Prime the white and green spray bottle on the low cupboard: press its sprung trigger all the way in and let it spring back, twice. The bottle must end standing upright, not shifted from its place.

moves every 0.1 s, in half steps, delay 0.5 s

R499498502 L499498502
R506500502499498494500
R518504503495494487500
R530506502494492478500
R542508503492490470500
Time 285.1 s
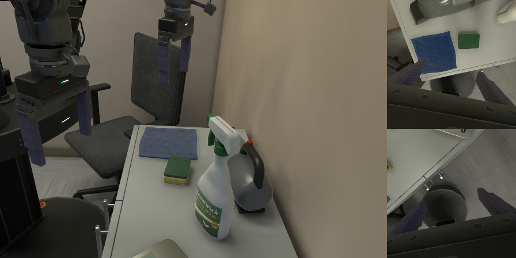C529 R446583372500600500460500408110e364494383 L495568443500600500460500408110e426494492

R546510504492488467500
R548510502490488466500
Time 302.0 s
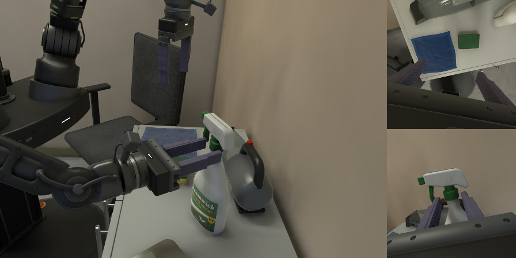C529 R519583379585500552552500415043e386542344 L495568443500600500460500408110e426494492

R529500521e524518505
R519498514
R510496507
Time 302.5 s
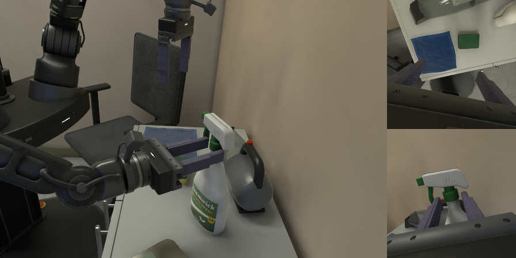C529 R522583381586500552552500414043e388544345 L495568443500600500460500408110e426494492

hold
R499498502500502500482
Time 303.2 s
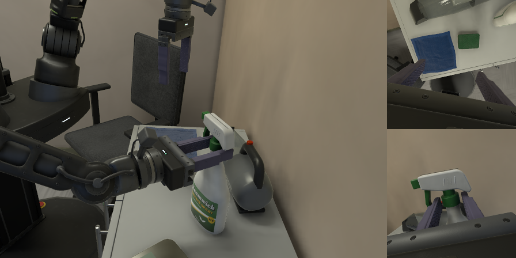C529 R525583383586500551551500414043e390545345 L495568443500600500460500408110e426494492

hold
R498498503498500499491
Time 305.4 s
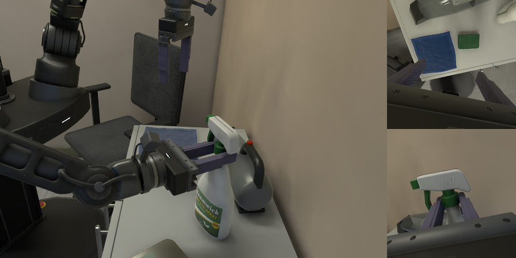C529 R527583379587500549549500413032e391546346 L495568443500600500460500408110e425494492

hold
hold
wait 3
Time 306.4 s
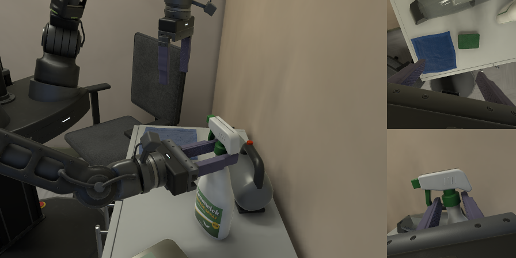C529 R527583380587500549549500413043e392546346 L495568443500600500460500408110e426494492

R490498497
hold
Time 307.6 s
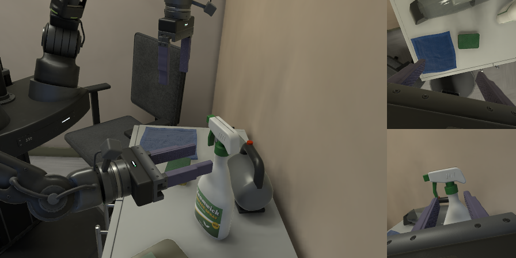C529 R511583370587500549549500413062e377540342 L495568443500600500460500408110e426494492

hold
hold
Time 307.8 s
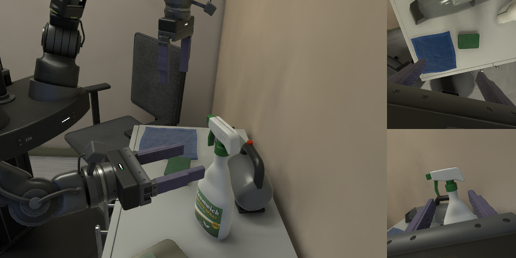C529 R507583368587500549549500413080e375539342 L495568443500600500460500408110e426494492

hold
hold
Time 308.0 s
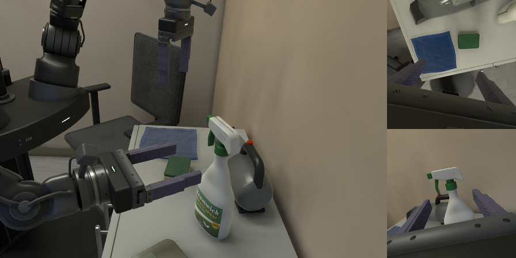C529 R505583367587500549549500413098e374538342 L495568443500600500460500408110e426494492

hold
hold
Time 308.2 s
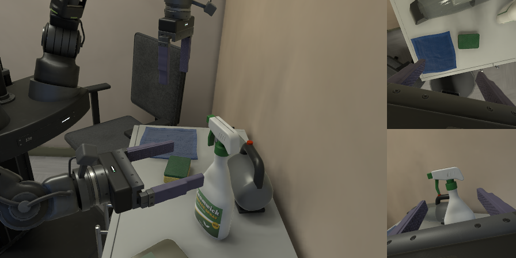C529 R505583367587500549549500413110e374538342 L495568443500600500460500408110e426494492

hold
hold
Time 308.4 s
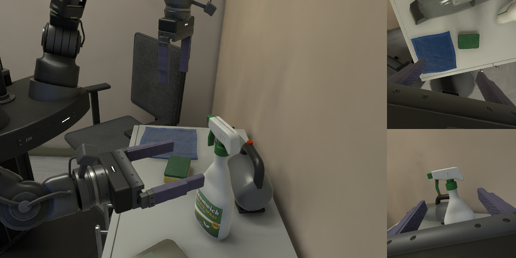C529 R505583367587500549549500413110e374538342 L495568443500600500460500408110e426494492

hold
hold
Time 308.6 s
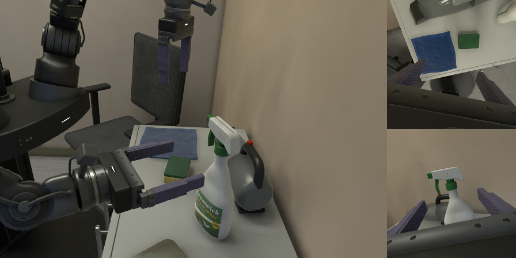C529 R505583367587500549549500413110e374538342 L495568443500600500460500408110e426494492

hold
hold
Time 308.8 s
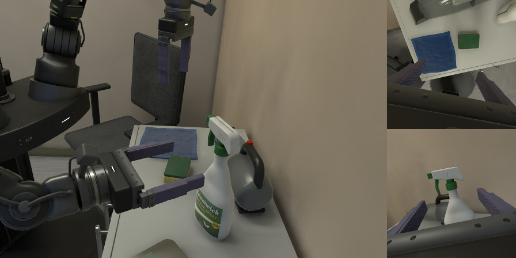C529 R505583367587500549549500413110e374538342 L495568443500600500460500408110e426494492

hold
hold
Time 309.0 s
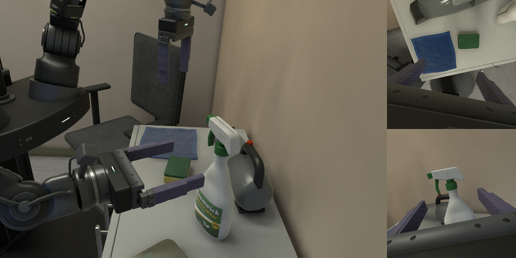C529 R505583367587500549549500413110e374538342 L495568443500600500460500408110e426494492

done
